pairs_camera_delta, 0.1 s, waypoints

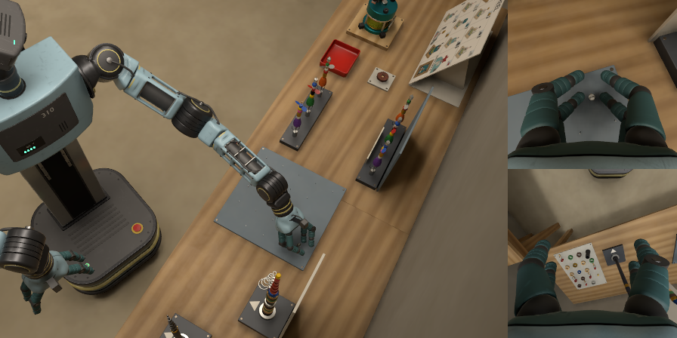R -423 248 1100, -5 46 88, 75 -57 34, 112, tips 19 -66 131, 19 66 131, -19 66 131, -19 -66 131. L 142 225 1493, 42 79 44, -74 58 -35, 22, tips 19 19 131, 19 -19 131, -19 -19 131, -19 19 131. Base. Camera 2239, 5 -46 -88

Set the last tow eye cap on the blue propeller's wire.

R: position x=+0 y=+0 z=+0 rotation rx=+0.0 ry=+0.1 rz=+0.0 | L: position x=+0 y=+2 z=+4 grip=-1 index index_x=+0 index_y=+0 index_z=+0 middle middle_x=+0 middle_y=+1 middle_z=+0 ring ring_x=+0 ring_y=+0 ring_z=+0 | base forward=+0 left=+0 turn_left=+0.0
